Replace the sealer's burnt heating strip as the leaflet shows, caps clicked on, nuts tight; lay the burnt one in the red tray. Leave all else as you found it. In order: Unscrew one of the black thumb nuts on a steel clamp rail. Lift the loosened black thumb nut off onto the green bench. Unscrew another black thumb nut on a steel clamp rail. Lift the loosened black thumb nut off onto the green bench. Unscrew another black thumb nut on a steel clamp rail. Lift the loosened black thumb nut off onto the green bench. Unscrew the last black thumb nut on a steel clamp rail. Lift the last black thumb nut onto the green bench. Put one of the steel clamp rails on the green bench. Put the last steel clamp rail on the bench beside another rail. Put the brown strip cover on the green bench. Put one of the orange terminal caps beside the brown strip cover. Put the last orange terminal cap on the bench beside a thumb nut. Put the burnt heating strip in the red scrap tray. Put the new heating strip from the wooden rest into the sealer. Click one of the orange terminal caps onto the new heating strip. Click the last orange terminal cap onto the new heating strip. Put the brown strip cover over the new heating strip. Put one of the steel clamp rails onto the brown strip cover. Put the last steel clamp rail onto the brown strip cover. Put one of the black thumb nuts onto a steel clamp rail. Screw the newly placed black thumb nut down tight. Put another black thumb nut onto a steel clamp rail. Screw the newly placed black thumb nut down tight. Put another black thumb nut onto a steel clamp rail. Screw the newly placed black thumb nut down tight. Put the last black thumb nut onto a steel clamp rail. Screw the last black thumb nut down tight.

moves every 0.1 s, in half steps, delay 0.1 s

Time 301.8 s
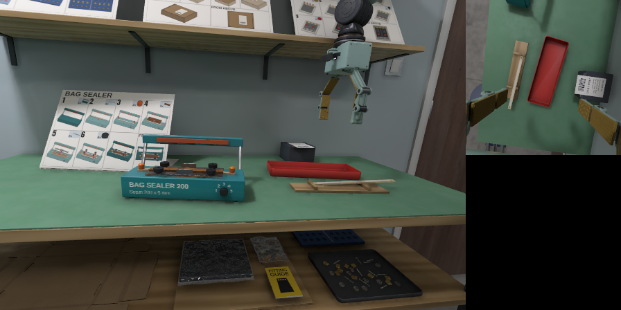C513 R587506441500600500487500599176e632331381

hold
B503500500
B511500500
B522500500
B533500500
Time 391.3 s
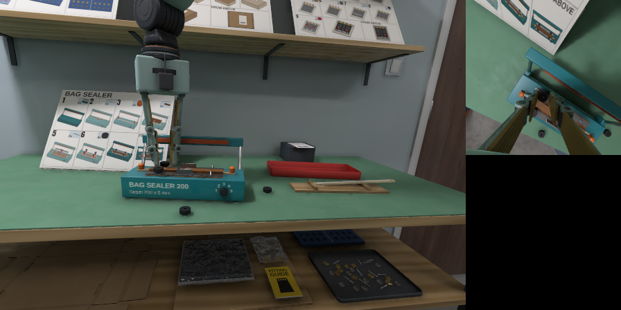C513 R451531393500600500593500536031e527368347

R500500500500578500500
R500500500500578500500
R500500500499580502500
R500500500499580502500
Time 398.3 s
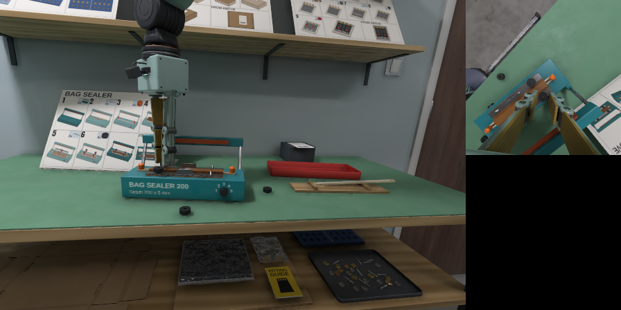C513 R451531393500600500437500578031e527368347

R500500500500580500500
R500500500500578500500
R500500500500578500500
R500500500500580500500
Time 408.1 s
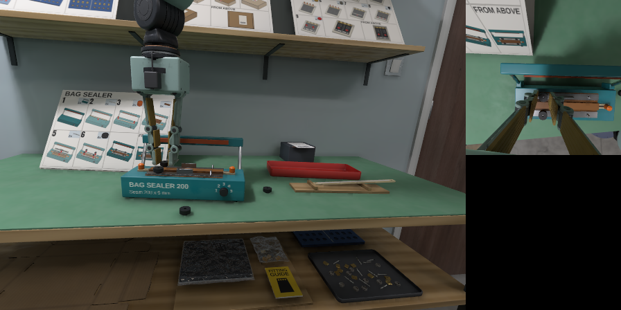C513 R451530393500600500598500482031e527368347

R500500500498580499500
R500500500500578500500
R500500500500578500500
R498500499500580500500
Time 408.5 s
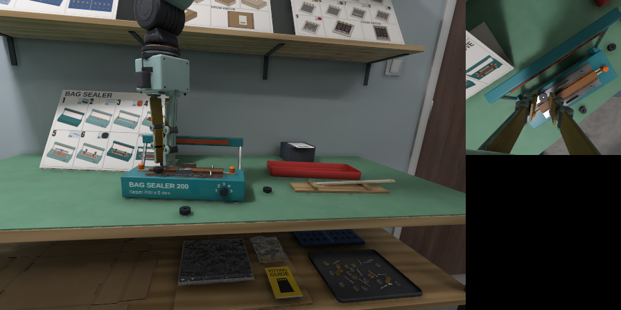C513 R451530393500600500571500429031e527368347

R500500500500568500500
R501500498500536500500
hold
hold
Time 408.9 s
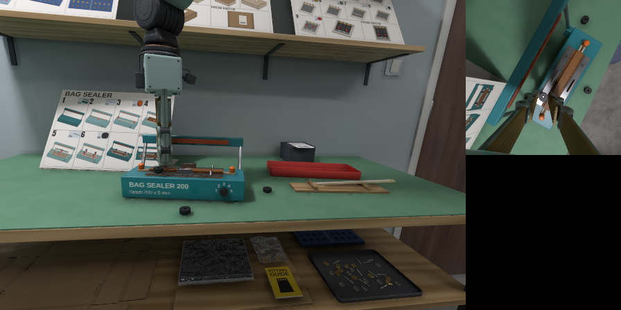C513 R451530393500600500538500407031e527368347

hold
R499500502500498500487
hold
R500500500
hold
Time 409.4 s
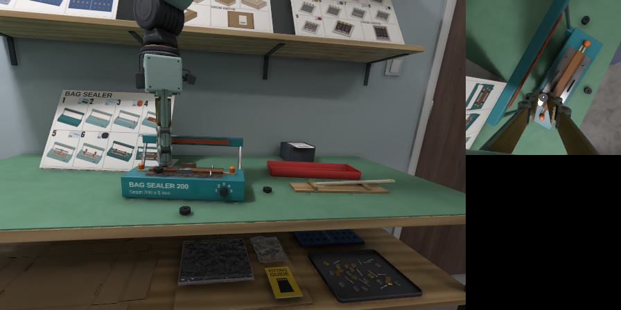C513 R451530393500600500539500408023e527368347

R500500500500488500500
R500500500500458500493
R500500500500432500504
R500500500500420500500
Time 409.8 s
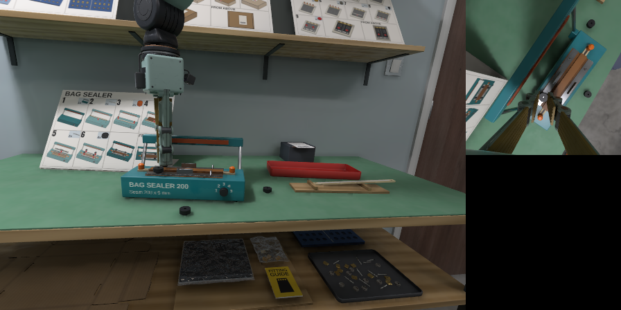C513 R451530393500600500551500414022e527368347

R500500500500420500500
R500500500500420500500
R500500500500420500500
R500500500500422500500
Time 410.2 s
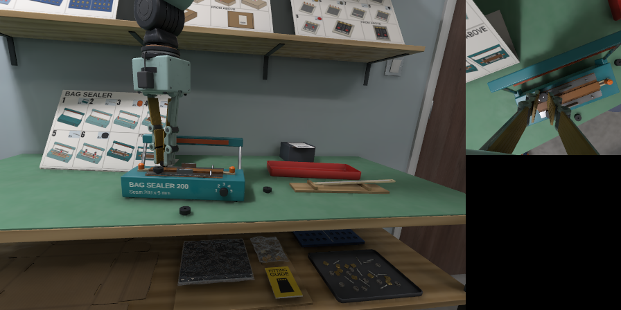C513 R451530393500600500591500458022e527368347

R500500500500422500500
R500500500500420500500
R500500500500420500500
R500500500500420500500
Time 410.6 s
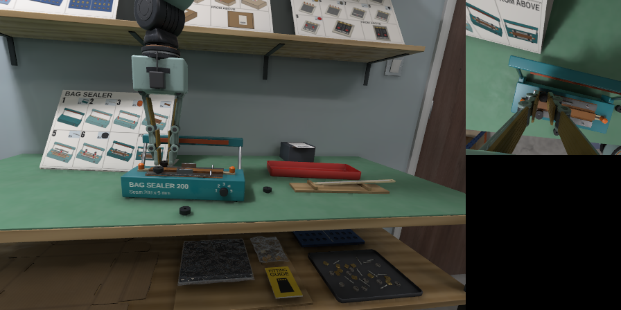C513 R451530393500600500598500517022e527368347

R500500500502420501500
R500500500502420501500
R500500500500422500500
R500500500501422498500
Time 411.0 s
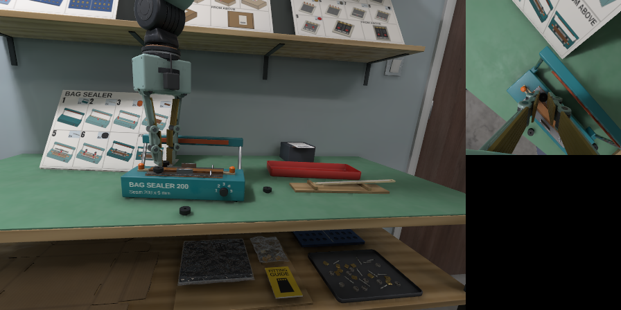C513 R451530393499600500571500570022e528368347

R500500500500420500500
R500500500500420500500
R500500500500420500500
R500500500502420501500
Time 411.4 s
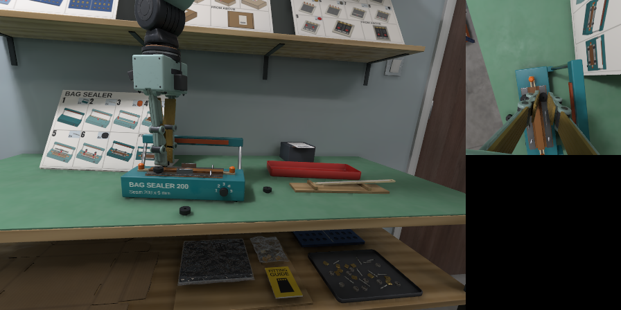C513 R451530393500600500519500598022e527368347

R500500500502422501500
R500500500500422500500
R500500500501420498500
R500500500502420501500
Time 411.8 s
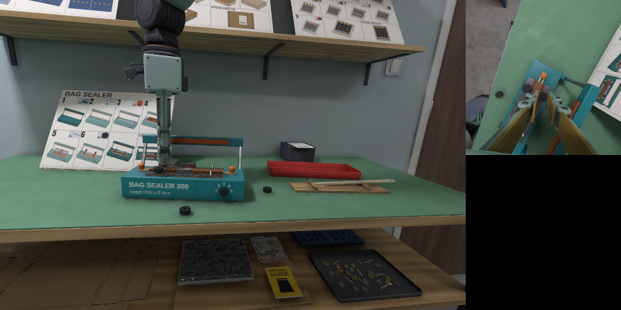C513 R451530393500600500460500592022e527368347

R500500500500420500500
R500500500500422500500
R500500500500422500500
R500498500502420501500
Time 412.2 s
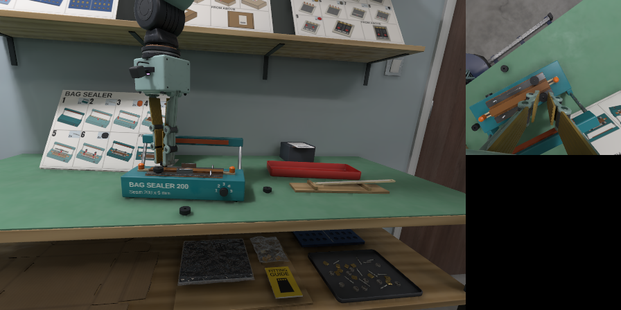C513 R451530393500600500415500552022e527368347

R500498500502420501500
R500496500500420500500
R500496500500420500500
R500494500500422500500
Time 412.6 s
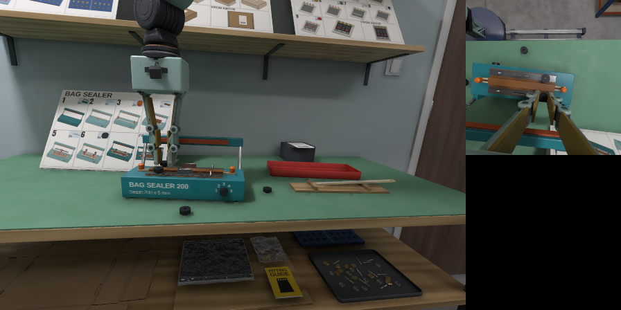C513 R451530393500600500400500494022e527368347

R500494500502422501500
R500492500500420500500
R500494500500438500500
R500500500500472500500
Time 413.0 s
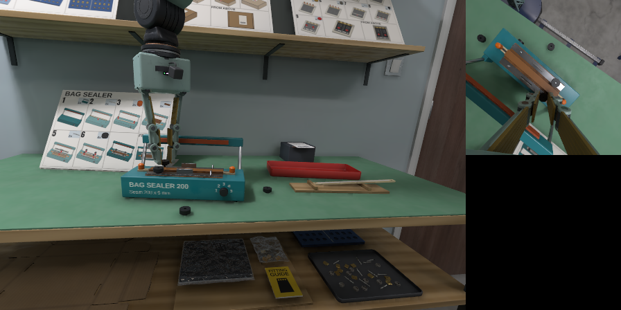C513 R451529393500600500421500439022e528368347

R500502500500494500500
hold
R500500500
R500490500
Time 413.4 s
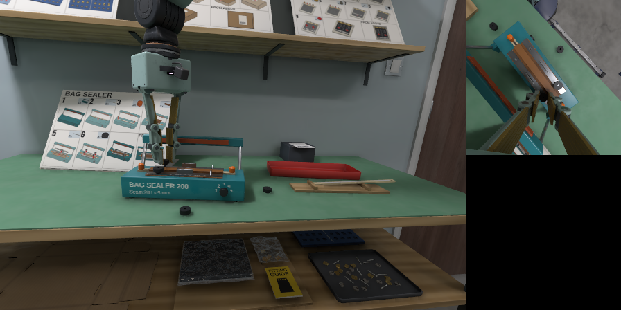C513 R451529393500600500429500429022e528368347

R500476500
R500466492500516500500
R501464477500548500500
R500470465500568500500
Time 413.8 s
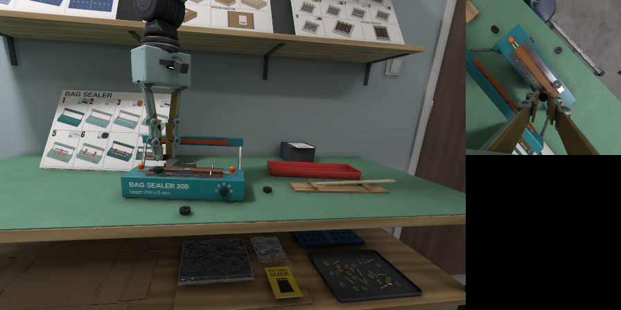C513 R451525393499600500426500433022e530365346

R499482454498574499500
R497492449498576499500
R497498447499576498500
R499502448498574499500
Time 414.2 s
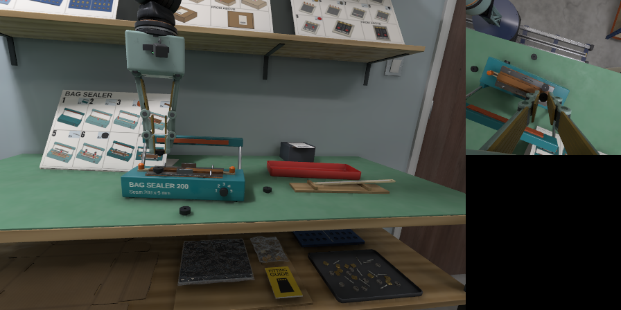C513 R451521383499600501402499481022e532361339

R498508451498574499500
R498512451498572501500
R498518451498574499500
R498520453498576499500
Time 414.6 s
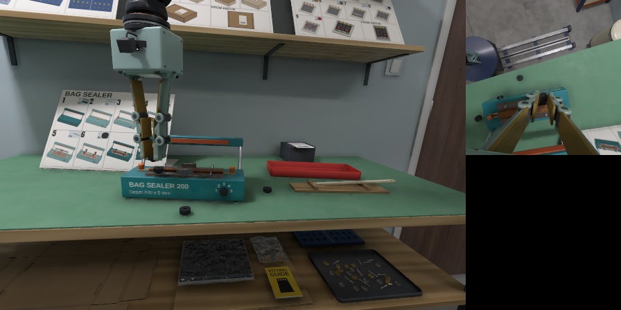C513 R450522372500600501407499536022e531360334

R496528457498576501500
R497534461498574501500
R500540466498576501500
R500546473498578499500
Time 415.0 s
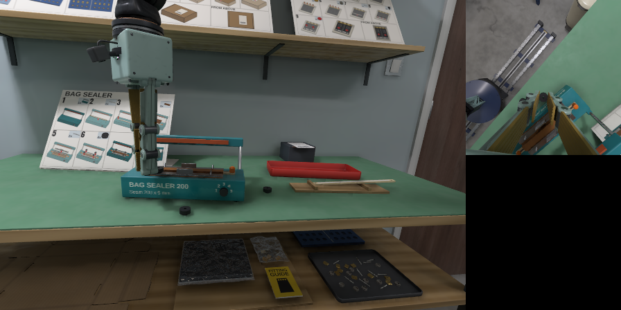C513 R450528363500600501441499581022e528361330

R500550481498580499500
R498554487499578502500
R500552494499564502500
R501546498499546502500
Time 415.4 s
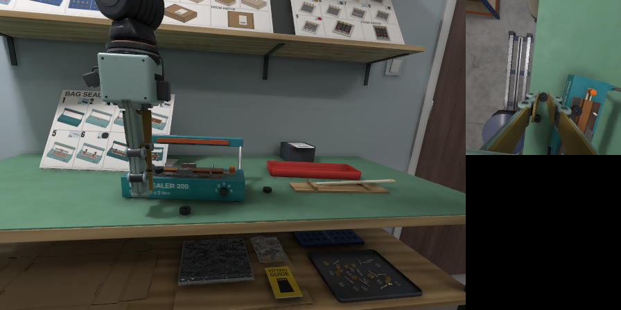C513 R450539359501600500497500600022e522366330

R500534500499526502500
R501522498
R500510500
R500502500
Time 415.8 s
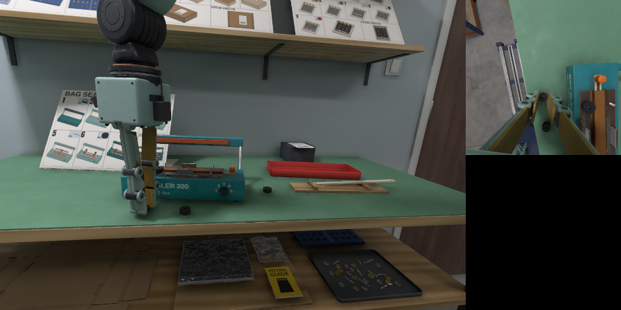C513 R450547358500600500519500598022e518369332

R500502500
hold
R500502500500500500510
hold
hold
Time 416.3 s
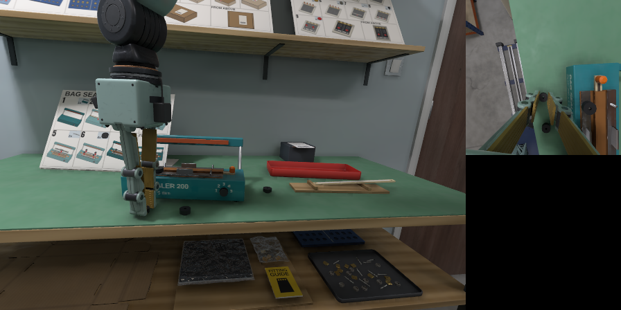C513 R450547358499600500519500598029e518369332

hold
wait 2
R500484500
R500468500500504500500
R500460500500530500500
